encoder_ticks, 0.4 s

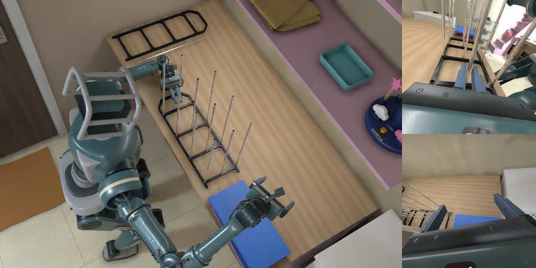R joints 111 75 -69 87 -76 77 -9, 513 -413 447, 74 36 -57, 44 -90 0, 110. L joints 4 40 4 88 -60 91 -85, 400 258 67, 6 -98 -17, -100 -6 0, 13. Torso joints 309. Base. Camera 8 -785 1728, 23 44 -87, 94 -32 8
3310,2903,1266,3037,1182,2926,1946,110,2099,2504,2088,3053,1364,3085,1083,13,309,0,0,2048

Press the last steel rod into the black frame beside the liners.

3310,2904,1266,3038,1182,2925,1946,110,2099,2511,2092,3046,1367,3092,1078,22,309,0,0,2048
